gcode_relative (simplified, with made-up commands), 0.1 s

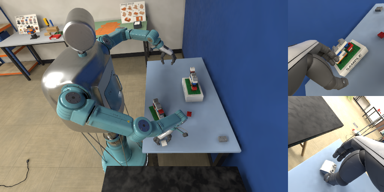R 399 -141 30, 0 0 -100, -96 -29 0, 47, tips 15 16 124, 21 78 125, 4 78 125. L 453 361 290, -1 1 -100, -99 15 1, 48, tips 15 -15 124, 21 -78 125, 4 -78 125. Base. Camera 402 -613 926, -12 70 -70, 99 6 -11

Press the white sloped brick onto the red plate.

T1 G91 G1 X-0.1 Y0.0 Z-3.8 A0.0 B0.0 C0.0 S42.2
T1 M100 (thumb) 0.0 1.0 0.0
T2 G91 G1 X0.0 Y0.0 Z0.0 A0.0 B0.0 C0.0 S48.4
